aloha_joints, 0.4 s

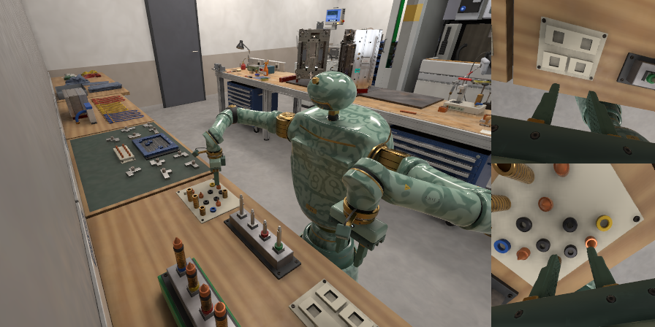R joints 101 75 -92 122 123 -107 108, 414 -344 70, 1 1 -100, -46 -89 -1, 41. L joints 126 69 -94 114 153 -130 94, 424 339 209, 0 -1 -100, 1 -100 1, 40. Torso joints 264. Base. Camera 865 565 700, -49 -73 -48, -82 57 -2
[2.191, 1.213, -1.645, 1.996, 2.674, -2.262, 1.636, 0.37, 1.760, 1.313, -1.602, 2.135, 2.145, -1.862, 1.893, 0.37, 0.264, 0.000, 0.000, 0.000]

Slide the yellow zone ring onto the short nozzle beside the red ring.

[2.191, 1.213, -1.645, 1.996, 2.674, -2.263, 1.637, 0.37, 1.646, 1.440, -1.602, 2.040, 2.025, -1.738, 1.569, 0.37, 0.264, 0.000, 0.000, 0.000]
